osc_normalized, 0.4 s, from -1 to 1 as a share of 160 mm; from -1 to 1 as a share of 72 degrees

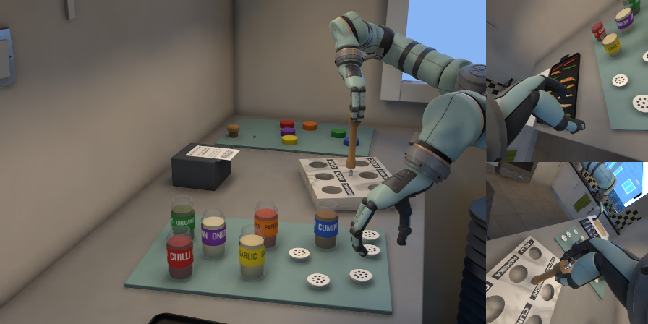R 460 -227 180, 0 0 -100, 39 92 0, 20, tips 12 23 104, 20 56 105, 5 56 105. L 697 240 137, 0 0 -100, -100 0 0, 55, tips 12 -5 104, 20 -73 106, 5 -73 105. Base. Camera 1140 850 530, -33 -88 -35, -93 36 -1

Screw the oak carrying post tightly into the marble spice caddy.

[-0.009, -0.001, -0.032, 0.000, 0.000, 0.000, 0.87, 0.000, 0.000, 0.000, 0.000, 0.000, 0.000, 0.000, 0.000, 0.000, 0.000, 0.000, 0.000, 0.000, 0.000, 0.000, -0.36, 0.000, 0.000, 0.000, 0.000, 0.000, 0.000, 0.000, 0.000, 0.000, 0.000, 0.000, 0.000]
